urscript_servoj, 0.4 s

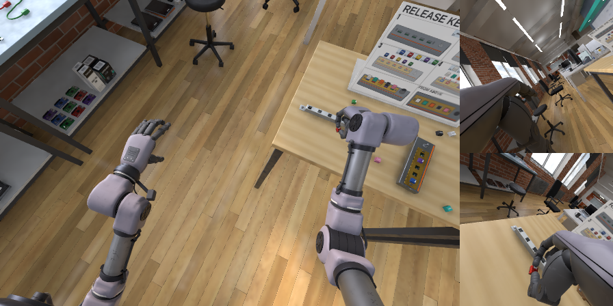R joints 29 7 91 12 -83 -7, 618 -299 60, 0 1 -100, 99 15 0, 4, tips 15 30 109, 21 54 111, 5 45 63, -12 42 57, -28 39 51. L joints -25 11 138 7 -36 6, 428 271 108, 63 -10 -77, -77 5 -63, 96, tips 15 12 123, 26 -105 124, 5 -106 125, -16 -106 122, -40 -102 103. Torso joints 455. Base. Camera 215 11 683, 36 7 -93, 20 -98 0
servoj([0.4995, 0.1216, 1.5919, 0.2141, -1.4479, -0.1229]) # right
rq_move(245) # right
set_thumb([0.015, 0.030, 0.109]) # right
set_index([0.021, 0.054, 0.111]) # right
set_middle([0.005, 0.045, 0.063]) # right
set_ring([-0.012, 0.042, 0.057]) # right
set_little([-0.028, 0.039, 0.051]) # right
servoj([-0.4378, 0.1858, 2.4102, 0.1160, -0.6304, 0.1117]) # left
rq_move(0) # left
set_thumb([0.015, 0.012, 0.123]) # left
set_index([0.026, -0.105, 0.124]) # left
set_middle([0.005, -0.106, 0.125]) # left
set_ring([-0.016, -0.106, 0.122]) # left
set_little([-0.040, -0.102, 0.103]) # left
set_torso([0.455])
set_base([0.000, 0.000, 0.0000])

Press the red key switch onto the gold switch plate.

servoj([0.4810, 0.0881, 1.5957, 0.0116, -1.4343, 0.1113]) # right
rq_move(254) # right
set_thumb([0.016, 0.040, 0.105]) # right
set_index([0.020, 0.044, 0.104]) # right
set_ring([-0.012, 0.042, 0.056]) # right
set_little([-0.027, 0.040, 0.051]) # right
set_base([0.000, 0.000, -0.0001])
